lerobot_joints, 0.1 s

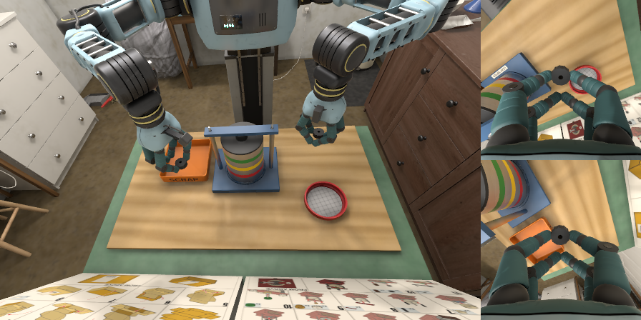R joints 92 33 -85 78 -90 96 -105, 551 -168 997, 0 0 -100, 87 -49 0, 22, tips 19 -20 131, 19 18 131, -19 7 128, -19 -7 128. L joints 90 46 -86 102 -90 94 114, 477 176 974, 0 0 -100, 54 84 0, 21, tips 19 18 131, 19 -19 131, -19 -6 127, -19 7 128. Torso joints 689. Base. Camera 853 37 1404, -58 -9 -81, -3 100 -9
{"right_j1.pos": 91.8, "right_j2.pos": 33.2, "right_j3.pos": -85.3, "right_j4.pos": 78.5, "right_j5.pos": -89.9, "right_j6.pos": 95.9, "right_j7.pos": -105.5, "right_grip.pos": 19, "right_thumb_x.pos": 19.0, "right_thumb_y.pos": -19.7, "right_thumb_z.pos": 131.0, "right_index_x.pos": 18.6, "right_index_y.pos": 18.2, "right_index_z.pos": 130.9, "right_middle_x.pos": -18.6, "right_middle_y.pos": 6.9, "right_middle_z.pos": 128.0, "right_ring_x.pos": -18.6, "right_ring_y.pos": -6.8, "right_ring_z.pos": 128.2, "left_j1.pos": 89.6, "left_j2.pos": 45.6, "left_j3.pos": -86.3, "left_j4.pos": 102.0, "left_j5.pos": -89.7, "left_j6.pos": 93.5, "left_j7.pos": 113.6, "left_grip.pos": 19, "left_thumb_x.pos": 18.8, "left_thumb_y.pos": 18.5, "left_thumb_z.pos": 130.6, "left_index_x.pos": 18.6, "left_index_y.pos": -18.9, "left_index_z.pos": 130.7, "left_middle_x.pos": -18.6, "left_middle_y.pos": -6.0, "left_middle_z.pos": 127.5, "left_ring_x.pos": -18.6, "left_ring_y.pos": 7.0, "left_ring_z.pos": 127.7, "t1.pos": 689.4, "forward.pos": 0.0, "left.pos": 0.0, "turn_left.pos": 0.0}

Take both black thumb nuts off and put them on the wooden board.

{"right_j1.pos": 85.9, "right_j2.pos": 33.8, "right_j3.pos": -87.5, "right_j4.pos": 79.2, "right_j5.pos": -93.8, "right_j6.pos": 89.5, "right_j7.pos": -72.4, "right_grip.pos": 6, "right_thumb_x.pos": 18.0, "right_thumb_y.pos": -11.3, "right_thumb_z.pos": 128.0, "right_index_x.pos": 19.6, "right_index_y.pos": 4.8, "right_index_z.pos": 125.9, "right_middle_x.pos": -18.6, "right_middle_y.pos": 2.3, "right_middle_z.pos": 126.2, "right_ring_x.pos": -18.6, "right_ring_y.pos": -2.2, "right_ring_z.pos": 126.4, "left_j1.pos": 82.1, "left_j2.pos": 45.3, "left_j3.pos": -90.6, "left_j4.pos": 101.0, "left_j5.pos": -96.8, "left_j6.pos": 85.1, "left_j7.pos": 102.0, "left_grip.pos": 5, "left_thumb_x.pos": 18.7, "left_thumb_y.pos": 10.3, "left_thumb_z.pos": 127.8, "left_index_x.pos": 18.6, "left_index_y.pos": -4.9, "left_index_z.pos": 125.7, "left_middle_x.pos": -18.6, "left_middle_y.pos": -2.4, "left_middle_z.pos": 126.1, "left_ring_x.pos": -18.6, "left_ring_y.pos": 3.1, "left_ring_z.pos": 126.2, "t1.pos": 689.5, "forward.pos": -0.2, "left.pos": -0.1, "turn_left.pos": 0.0}
